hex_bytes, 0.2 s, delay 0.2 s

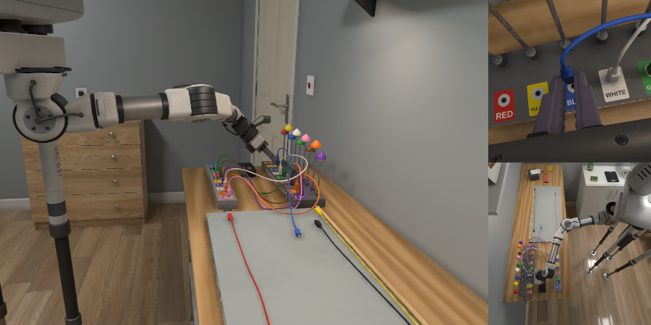R 121 367 1347, 70 70 13, 19 0 -98, 11. Base. Camera 442, 1 28 96, 100 -3 0

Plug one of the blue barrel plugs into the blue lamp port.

7B8802841800800800FFF800800800
